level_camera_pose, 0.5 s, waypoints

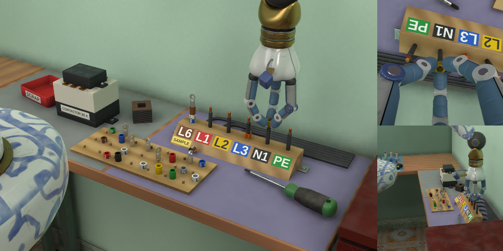R 156 438 826, 0 100 0, -67 0 75, 7, tips 0 -12 146, 10 6 147, -10 6 146. Base. Camera 1243, 0 48 88, 100 -1 0
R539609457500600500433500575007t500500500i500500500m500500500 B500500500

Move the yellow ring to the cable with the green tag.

R539608457500600500434500575000t500511495i486491491m512493493
